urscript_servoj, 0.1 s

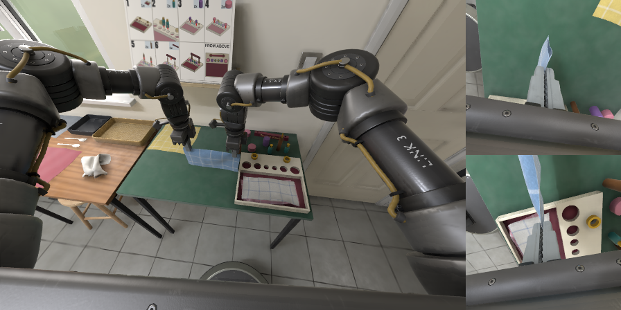R joints 102 -7 -111 72 -72 16 86, 558 18 966, 4 0 -100, 99 -10 4, 2. L joints 105 24 -117 89 -69 12 59, 583 217 965, 4 -1 -100, 99 -10 4, 2. Torso joints 753. Base. Head 3 49. Camera 129 4 1446, 66 3 -75, 5 -100 0
servoj([1.7833, -0.1216, -1.9369, 1.2603, -1.2552, 0.2805, 1.4977]) # right
rq_move(250) # right
servoj([1.8363, 0.4141, -2.0350, 1.5542, -1.1979, 0.2160, 1.0284]) # left
rq_move(251) # left
set_torso([0.753])
set_base([0.000, 0.000, 0.0000])
set_head([0.0500, 0.8488])

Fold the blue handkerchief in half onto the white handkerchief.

servoj([1.7904, -0.0613, -1.9362, 1.3276, -1.2545, 0.2455, 1.5000]) # right
rq_move(255) # right
servoj([1.8426, 0.3645, -2.0417, 1.5506, -1.1729, 0.2116, 1.0781]) # left
rq_move(255) # left
